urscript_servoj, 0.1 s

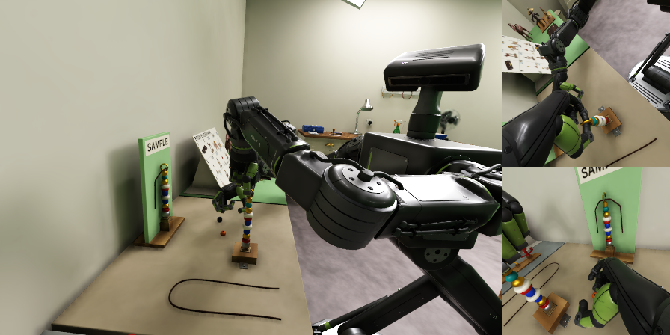R joints 42 44 -43 109 67 -49 57, 509 -69 76, -8 77 -64, 99 10 0, 25, tips 16 19 107, 16 75 108, 6 44 74, -10 40 66, -22 39 60. L joints 91 20 -70 83 101 -93 -33, 467 28 174, 4 27 -96, 14 95 27, 0, tips 18 -38 106, 21 -49 106, 7 -44 65, -9 -40 58, -21 -39 53. Torso joints 297. Base. Camera 494 584 408, -5 -96 -26, -100 4 6
servoj([0.7354, 0.7629, -0.7421, 1.8959, 1.1738, -0.8509, 0.9862]) # right
rq_move(189) # right
set_thumb([0.016, 0.019, 0.107]) # right
set_index([0.016, 0.075, 0.108]) # right
set_middle([0.006, 0.044, 0.074]) # right
set_ring([-0.010, 0.040, 0.066]) # right
set_little([-0.022, 0.039, 0.060]) # right
servoj([1.5956, 0.3448, -1.2218, 1.4459, 1.7590, -1.6214, -0.5756]) # left
rq_move(255) # left
set_thumb([0.018, -0.038, 0.106]) # left
set_index([0.021, -0.049, 0.106]) # left
set_middle([0.007, -0.044, 0.065]) # left
set_ring([-0.009, -0.040, 0.058]) # left
set_little([-0.021, -0.039, 0.053]) # left
set_torso([0.297])
set_base([0.000, 0.000, 0.0000])

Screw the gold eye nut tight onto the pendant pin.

servoj([0.7330, 0.7630, -0.7427, 1.8945, 1.1737, -0.8475, 0.9833]) # right
servoj([1.5884, 0.2657, -1.2070, 1.3348, 1.8318, -1.7680, -1.0564]) # left
set_thumb([0.019, -0.050, 0.100]) # left
set_index([0.021, -0.041, 0.102]) # left
set_middle([0.007, -0.045, 0.063]) # left
set_ring([-0.010, -0.041, 0.057]) # left
set_little([-0.021, -0.040, 0.052]) # left
set_torso([0.298])
set_base([0.000, 0.000, 0.0004])
